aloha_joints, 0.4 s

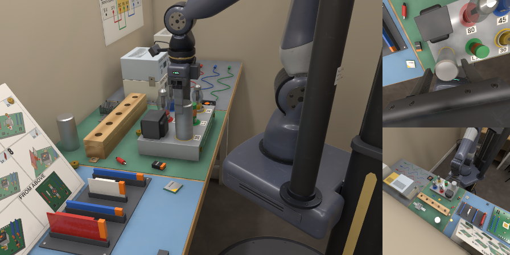R joints -35 8 113 0 59 2, 299 172 156, 0 0 -100, 54 -84 0, 66. Torso joints 461. Base. Camera -297 705 517, 64 -60 -48, -69 -72 -2
[-0.619, 0.139, 1.974, 0.002, 1.024, 0.043, 0.60, 0.461, 0.000, 0.000, 0.000]

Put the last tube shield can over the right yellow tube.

[-0.626, 0.128, 1.810, 0.002, 1.200, 0.050, 0.60, 0.461, 0.000, 0.000, 0.000]
